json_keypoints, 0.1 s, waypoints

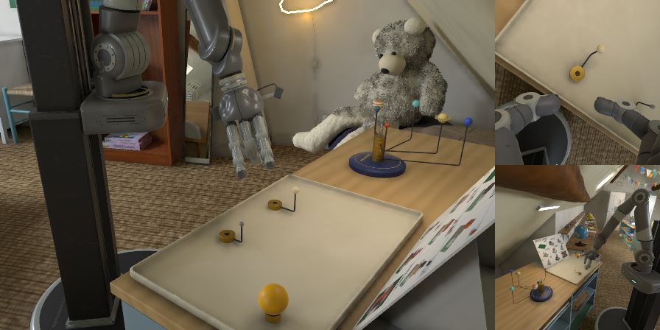R 386 -276 832, 29 -24 -93, -19 -96 19, 42, tips 0 -34 158, 30 125 157, 0 32 160, -30 125 157. Base. Camera 237 -1188 1207, 12 92 -38, 99 -13 0
{"arm": {"points": [351.2, -246.8, 943.2, 391.8, -245.8, 826.1, 379.8, -305.8, 838.0], "thumb": [0.0, -33.9, 158.0], "index": [30.3, 124.6, 156.9], "middle": [0.0, 31.7, 160.3], "ring": [-30.3, 124.7, 157.0]}, "base": [0.0, 0.0, 0.000]}

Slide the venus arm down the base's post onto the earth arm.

{"arm": {"points": [353.3, -249.1, 937.2, 394.3, -247.9, 820.2, 383.0, -308.0, 832.2], "thumb": [0.0, -33.8, 157.1], "index": [30.3, 125.3, 156.7], "middle": [0.0, 31.5, 160.0], "ring": [-30.3, 124.8, 157.3]}}
